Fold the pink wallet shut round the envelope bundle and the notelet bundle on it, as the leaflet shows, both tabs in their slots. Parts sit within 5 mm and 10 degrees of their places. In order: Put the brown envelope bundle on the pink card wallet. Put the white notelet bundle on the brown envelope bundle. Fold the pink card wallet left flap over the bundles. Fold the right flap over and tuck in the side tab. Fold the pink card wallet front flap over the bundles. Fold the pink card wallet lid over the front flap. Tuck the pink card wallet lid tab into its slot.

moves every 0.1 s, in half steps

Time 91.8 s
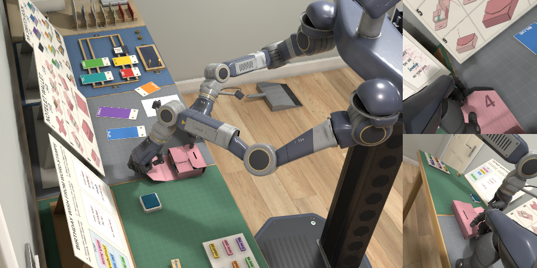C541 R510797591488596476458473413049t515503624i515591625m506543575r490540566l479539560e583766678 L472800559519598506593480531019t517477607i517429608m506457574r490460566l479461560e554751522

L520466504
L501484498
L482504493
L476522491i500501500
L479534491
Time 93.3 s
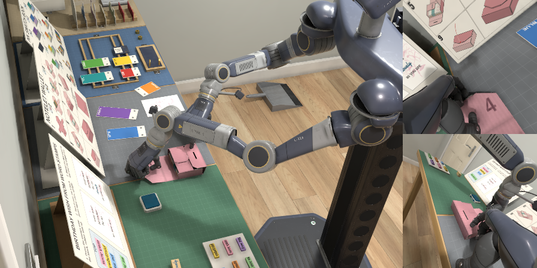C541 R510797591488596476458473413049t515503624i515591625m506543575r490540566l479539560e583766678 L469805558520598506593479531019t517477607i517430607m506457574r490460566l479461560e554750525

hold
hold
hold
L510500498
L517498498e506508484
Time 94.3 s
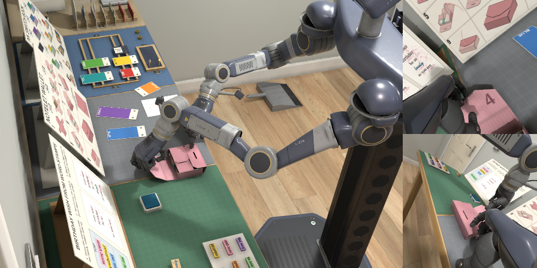C541 R510797591488596476458473413049t515503624i515591625m506543575r490540566l479539560e583766678 L475795560519598506593480532019t517477607i517429608m506457574r490460566l479461560e554752520

L541448510
L547454513
Ri500495501 L551460517
L557470519i500502500
L560478519i500502499e510514491
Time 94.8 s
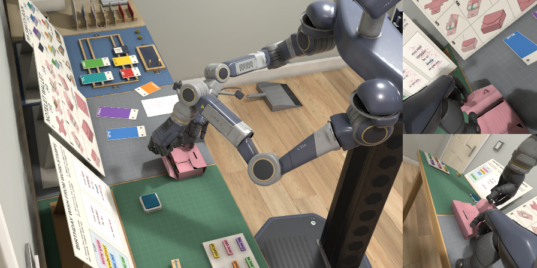C541 R510797591488596476458473413049t515503624i515591625m506543575r490540566l479539560e583766678 L489784564519598506593480531019t517477607i517429608m506457574r490460566l479461560e557755517

R502502501 L560488519e512516492
R502498501 L558498517e514520496
R500494500 L557508516
R500492500 L553516515
R498494499 L541522513
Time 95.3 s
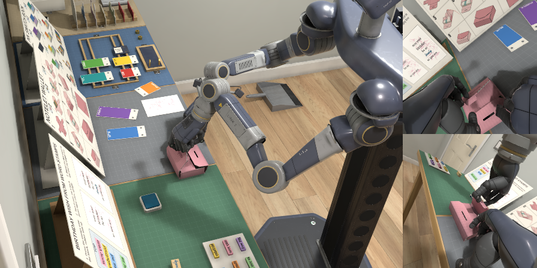C541 R510796592489597477458474413047t515503624i516587626m506543575r490540566l479539560e581765678 L504786569519598506593480531019t517477607i517430607m506457574r490460566l479461560e561761516

R495498496i499499500 L531524510
R493500496i499501500 L523524506i500500501
R493500496i499502500 L517524504
Ri499502500 L512520502
Ri500503500 L510514501
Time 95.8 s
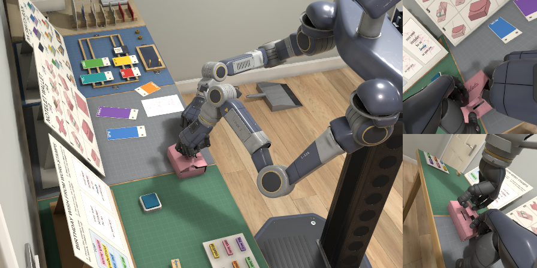C541 R508796591489597477458474413048t515503624i514588626m506543575r490540566l479539560e579765678 L508792571519598506593480531018t517477607i517430608m506457574r490460566l479461560e565766516

Li500499501
Ri500502499 L504502498
Ri500502499
hold
Li499499500
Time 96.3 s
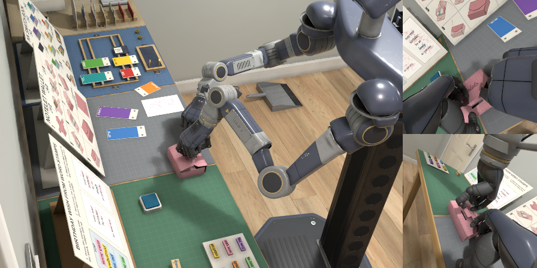C541 R509796591489597477458474413049t515503624i515591625m506543575r490540566l479539560e579765678 L509792571519598506593480531019t517477607i517430608m506457574r490460566l479461560e566767516

hold
Ri501501500
R501502498
hold
hold
Ri500500501
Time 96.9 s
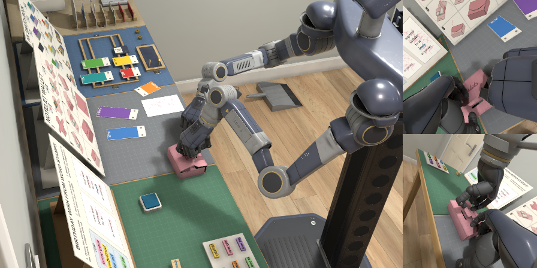C541 R508796591489597477458474413049t515503624i515592625m506543575r490540566l479539560e580765678 L509792571519598506593480531019t517477607i517430608m506457574r490460566l479461560e566767516

Li500499500
R502498501i500499500
R501498506i500499500
R497500510
R495500512
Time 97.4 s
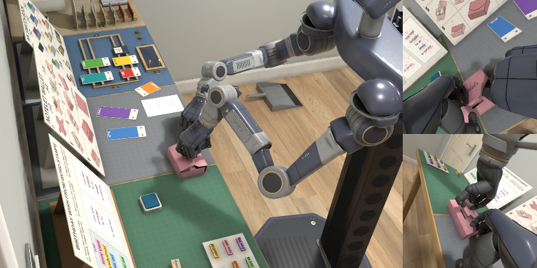C541 R508796592489597477458474413050t515503624i515592626m506543575r490540566l479539560e580765678 L509792571519598506593480531019t517477607i517429607m506457574r490460566l479461560e566767516

R497500510i500498500
R497500503
R497500497
Ri499498500
Li499499501
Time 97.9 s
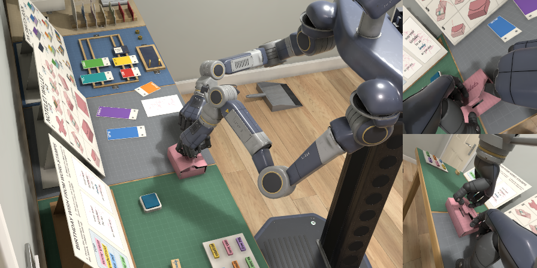C541 R507796593489597477458474413049t515503624i515591625m506543575r490540566l479539560e580764678 L509792571519598506593480531019t517477607i517429607m506457574r490460566l479461560e566767516

hold
hold
L501502498
Ri500499500 L501506498
L503508500
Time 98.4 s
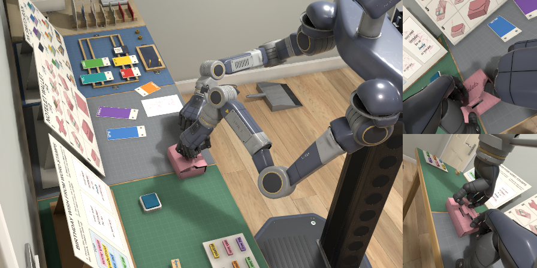C541 R507796593489597477458474413049t515503624i515590625m506543575r490540566l479539560e580764678 L509793571519598506593480531019t517477607i517429608m506457574r490460566l479461560e566767516

L503506500
R504494501
R509490502 L501502498
R531488500504494498500i501500500 L501500498i499500500
R555492499508490496500i500501500e510486516
